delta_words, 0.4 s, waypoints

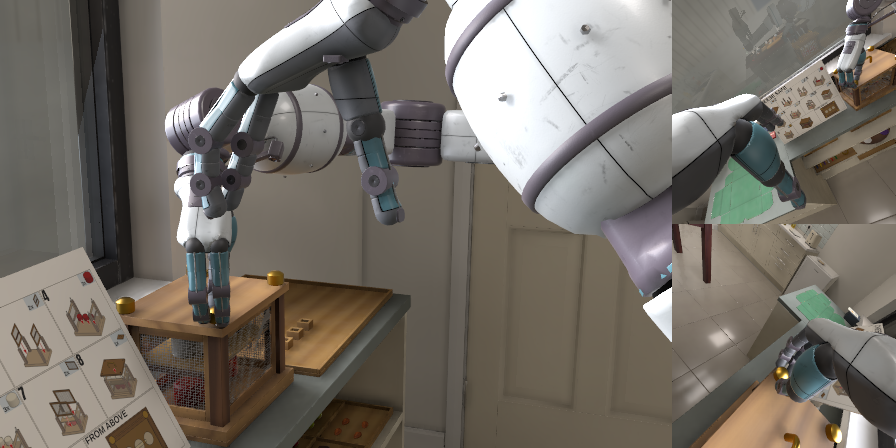R -159 352 1042, 0 100 5, -1 5 -100, 16, tips 20 40 153, 34 79 155, 9 75 154. L -27 133 665, 0 100 -1, 94 0 -33, 119, tips 21 14 152, 30 -130 154, 6 -130 154. Base. Camera 543, 0 23 97, 100 0 0

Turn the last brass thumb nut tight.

R right 2 near 1 tipnear 1 cw 36 close 15t502511497i498493498m500498499 L near 1 B500500500
